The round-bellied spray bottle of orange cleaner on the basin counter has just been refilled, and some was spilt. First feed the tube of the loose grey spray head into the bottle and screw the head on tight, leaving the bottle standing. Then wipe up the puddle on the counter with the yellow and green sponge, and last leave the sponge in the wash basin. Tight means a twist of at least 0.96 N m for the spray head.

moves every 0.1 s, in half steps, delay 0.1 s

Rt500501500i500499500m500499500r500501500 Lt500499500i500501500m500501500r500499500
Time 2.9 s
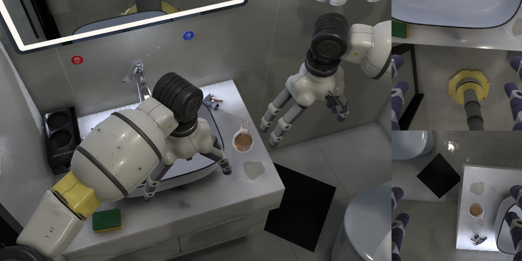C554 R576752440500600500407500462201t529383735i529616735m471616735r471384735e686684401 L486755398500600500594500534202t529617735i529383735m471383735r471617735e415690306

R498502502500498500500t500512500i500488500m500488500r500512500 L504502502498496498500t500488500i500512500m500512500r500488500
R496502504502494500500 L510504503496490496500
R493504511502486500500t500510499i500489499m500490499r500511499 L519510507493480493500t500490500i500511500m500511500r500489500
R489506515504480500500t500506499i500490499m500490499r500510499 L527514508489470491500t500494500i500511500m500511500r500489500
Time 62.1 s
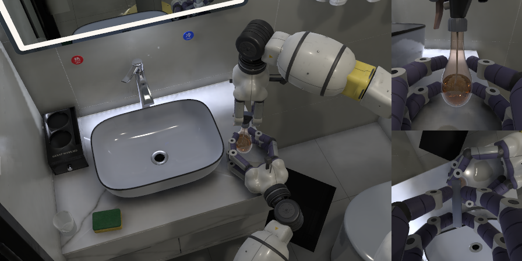C554 R537779469501600500484500401011t529482733i529519734m471518734r471484734e633701401 L538817467465508593593500535033t529530733i529471733m471459733r471542733e501827293

R500504502500598502500
R500504502500598500500e498486496
R498504502500600500500e497478492
R498504500500598502500e493458491
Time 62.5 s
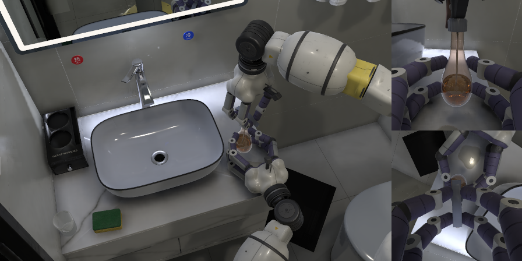C554 R537779469501600500419501442011t529482733i529519734m471518734r471484734e632697400 L537817468465508593593500536033t529530733i529471733m471459733r471542733e501827293

R500504502500600502500e491456489
R500502502500600502500
R498502502500600502500e491466489
R500502502500584500500t500513495i500481492m500481492r500518492
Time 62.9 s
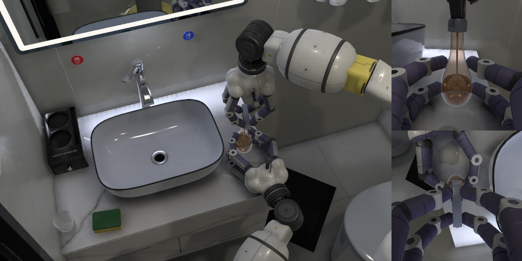C554 R537779469500600500400500501011t529482733i529519734m471518734r471484733e631691398 L537817468465508593593500535033t529530733i529471733m471459733r471542733e501827293

R498502502500544500500t500501500i500498500m500498500r500502500
Rt500498500i500502500m500502500r500498500
Rt500497500i500504500m500504500r500497500
Rt500494500i500507500m500507500r500492500
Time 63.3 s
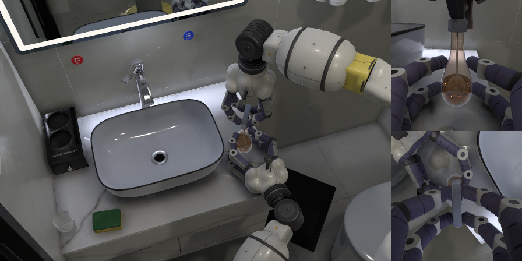C554 R537779469500600500405500530016t529479734i529520734m471520735r471481734e629688396 L538817468465508593593500536033t529530733i529471733m471459733r471542733e501827293

Rt500493500i500507500m500507500r500491500
Ri500504500
Rt500499500m500502500r500497500
R500492500
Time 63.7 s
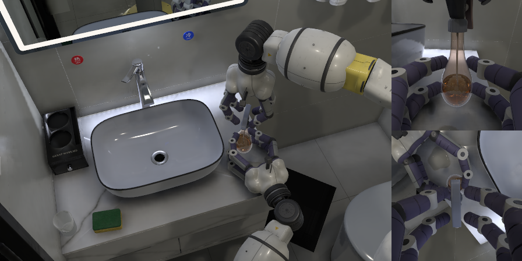C554 R537780469500600500404500529029t529472734i529527734m471527734r471473734e629688396 L538817467464508593593500536033t529530733i529471733m471459733r471542733e501827293

R500474500
R500458500
R500454500
R500464500500482500500
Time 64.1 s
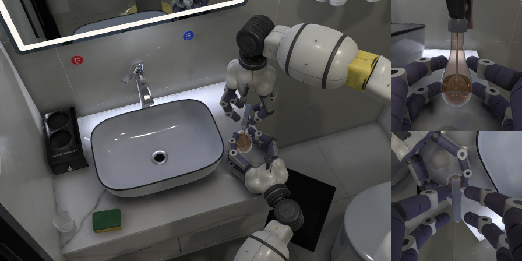C554 R537774469500600500404500529028t529473734i529527734m471527734r471473734e629686396 L538817467464508593593500536033t529530733i529471733m471459733r471542733e501827293

R500482500500444500500
R500496500500414500500
R500504502500402500500
R500502502500400500500
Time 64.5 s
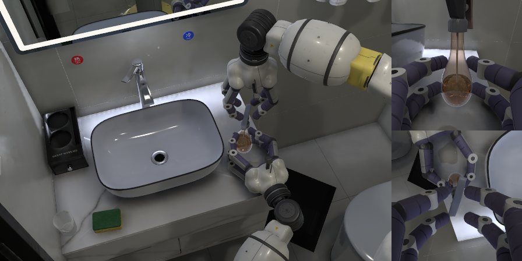C554 R537770469500600500401500487028t529473734i529527734m471527734r471473734e630685396 L538817468464508593593500536033t529530733i529471733m471459733r471542733e501827293

R500500500500400500500
R500502500500402498500
R500502500500402500500
R500500502502404500500
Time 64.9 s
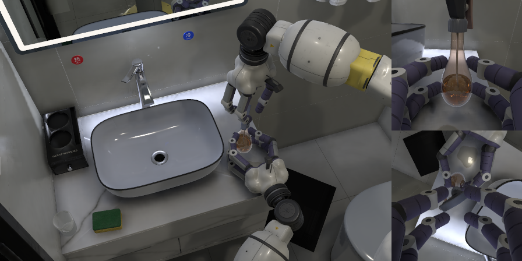C554 R537770469500600500434500424028t529473734i529527734m471527734r471473734e630688397 L538817467464508593593500536033t529530733i529471733m471459733r471542733e501827293

R502500502502402500500
R500502500500402500500
R498502498500402500500
R500502500500402500500
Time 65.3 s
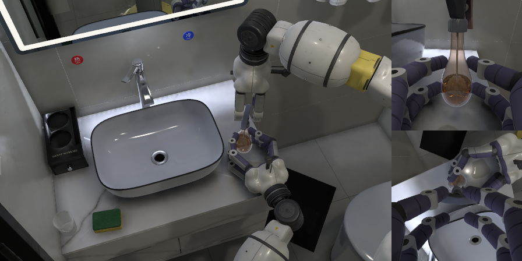C554 R537770469500600500500500400028t529473734i529527734m471527734r471473734e631690398 L538817467464508593593500536033t529530733i529471733m471459733r471542733e501827293

R498500500500404500500
R498500500500404500500
R500500500502402500500
R500500500502400500500
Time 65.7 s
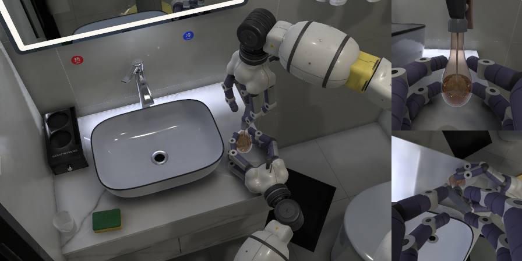C554 R537770469500600500565500424028t529473734i529527734m471527734r471473734e631693398 L538817467464508593593500536033t529530733i529471733m471459733r471542733e501827293

R500502502502404500500
R500516502500434500500
R500532500500474500500
R500544500
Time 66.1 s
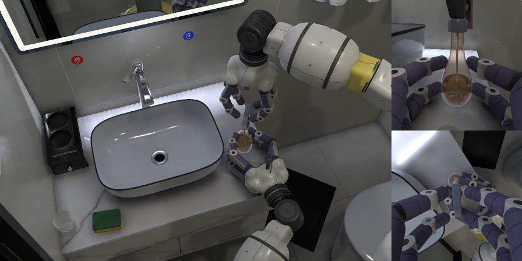C554 R537772469500600500596500471028t529473734i529527734m471527734r471473734e632694399 L538817467464508593593500536033t529530733i529471733m471459733r471542733e501827293

R500544500
R500530500
R500514502500500500500
hold
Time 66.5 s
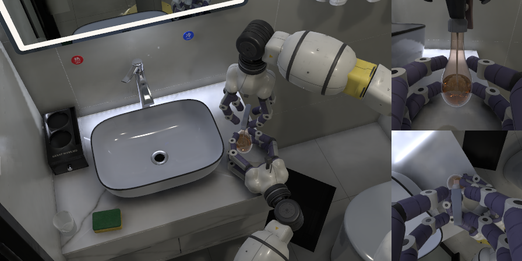C554 R537780469500600500596500471028t529473734i529527734m471527734r471473734e633698400 L538817468464508593593500536033t529530733i529471733m471459733r471542733e501827293

Rt500502500i500497500m500497500r500502500
Rt500503500i500496500m500495500r500504500
Rt500503500i500496500
Rt500503500i500496500m500495500r500504500 Lt500480492i500530487
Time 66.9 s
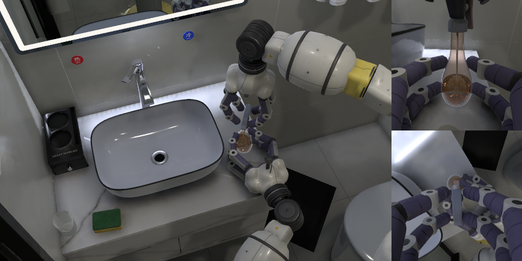C554 R537779469500600500596500471023t529475734i529524734m471524734r471475734e633698400 L538817467464508593593500536033t529530733i529471733m471459733r471542733e501827293

Rt500503500i500496500m500495500r500504500
R500500500t500503501i500496501m500499500r500504501
Rt500503501i500496501m500501500r500504501
Rt500504500i500495500r500505500
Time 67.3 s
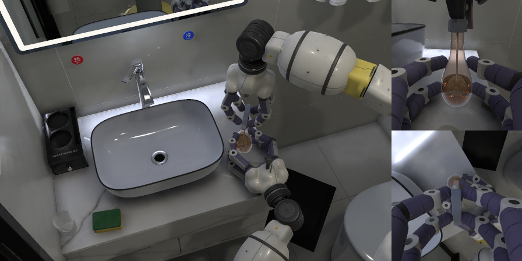C554 R537779469500600500596500471015t529479734i529520735m471522735r471479735e633698400 L538817467464508593593500536033t529530733i529471733m471459733r471542733e501827293

Rt500505500i500499500r500501500
Rt500503499i500494498m500495499r500505498
Rt500511495i500481492m500482493r500518493
Rt500519491i500468485m500470487r500529486
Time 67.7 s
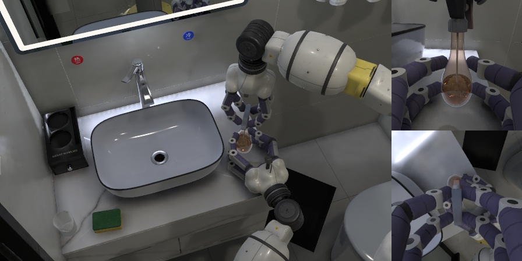C554 R537779469500600500596500471011t529482734i529518735m471521735r471482735e633698400 L538817467464508593593500536033t529530733i529471733m471459733r471542733e501827293

Rt500523489i500463482m500466484r500535483
Ri500464482r500534483
hold
hold
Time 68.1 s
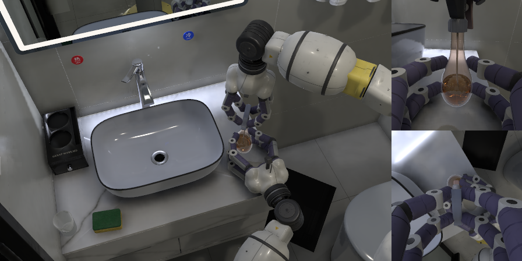C554 R537779469500600500596500471009t529483734i529517735m471520734r471483734e633698400 L538817467464508593593500536033t529530733i529471733m471459733r471542733e501827293

R500502500
R500504500500506500500
R500504500500540500500
R500504500500576500500e498486496
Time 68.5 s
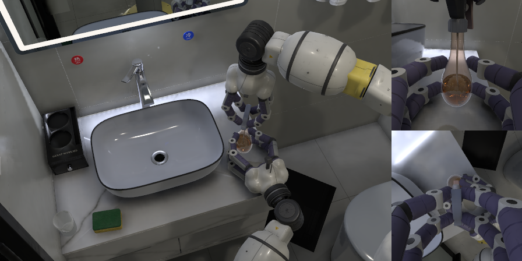C554 R537779469500600501592500461009t529483734i529517734m471520734r471483734e633698400 L538817467464508593593500536033t529530733i529471733m471459733r471542733e501827293

R500504500500598500500
R500504500500602500500
R498504500500592502500
R498504500498570502500
